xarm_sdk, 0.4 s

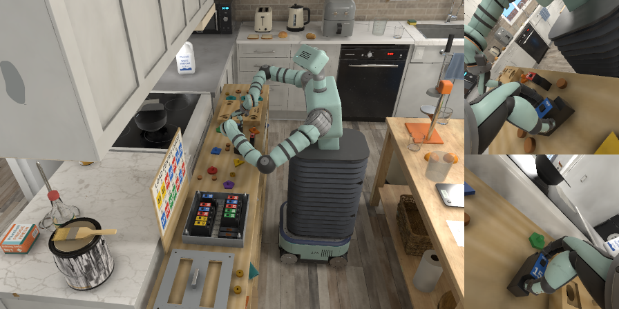R 516 -125 891, 0 0 -100, 96 -28 0, 46, tips 13 9 104, 17 67 106, 4 68 106. L 465 102 886, 0 0 -100, 37 93 0, 24, tips 13 -20 104, 18 -57 105, 3 -57 105. Base. Camera 271 1717 2012, 12 -80 -58, -99 -12 -4
right.set_servo_cartesian([515.6, -125.0, 891.0, 179.9, 0.1, 73.6])
right.set_gripper_position(488)
right.move_thumb(12.6, 9.0, 104.3)
right.move_index(17.4, 67.5, 105.5)
right.move_middle(3.7, 68.2, 105.5)
left.set_servo_cartesian([464.7, 101.7, 886.5, -179.9, 0.0, 158.2])
left.set_gripper_position(251)
left.move_thumb(12.9, -20.5, 104.5)
left.move_index(17.7, -57.2, 105.2)
left.move_middle(3.5, -56.6, 105.2)
base.move(0.0, 0.0, 0.0)

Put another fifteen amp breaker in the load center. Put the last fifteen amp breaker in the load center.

right.set_servo_cartesian([515.4, -125.1, 898.8, 179.9, 0.1, 73.6])
right.set_gripper_position(298)
right.move_thumb(14.6, 32.4, 100.4)
right.move_index(17.4, 55.2, 103.4)
right.move_middle(3.7, 61.0, 103.5)
left.set_servo_cartesian([464.8, 102.2, 886.0, -180.0, 0.0, 158.2])
left.set_gripper_position(69)
left.move_thumb(13.9, -31.6, 101.7)
left.move_index(17.7, -49.6, 103.4)
left.move_middle(3.4, -52.7, 103.5)
base.move(-0.1, -0.1, 0.0)
